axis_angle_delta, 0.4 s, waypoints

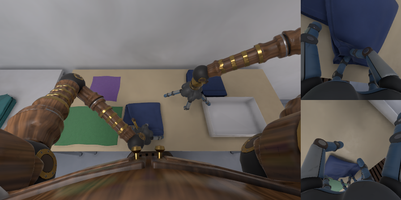R 474 -261 965, -1 0 -100, -97 25 1, 70, tips 0 -45 179, 146 0 158, 0 45 179, -146 0 157. L 304 23 836, 40 -14 -91, 85 -31 42, 0, tips 0 9 176, 117 0 176, 0 -10 176, -120 0 175. Base. Camera 101 -4 1705, 47 -1 -88, -3 -100 0

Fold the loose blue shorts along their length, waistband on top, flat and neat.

right position: 0.0 0.0 0.0; gripper: 7.0; thumb: 0.0 0.0 0.0; index: 0.0 0.0 0.0; middle: 0.0 0.0 0.1; ring: 0.0 0.0 0.0
left position: -0.5 0.1 -0.1; gripper: 0.0; thumb: 0.0 -2.4 -1.8; index: -0.1 0.0 0.0; middle: 0.0 3.4 -2.8; ring: 0.5 0.0 0.2
base: 0.0 0.0 0.0
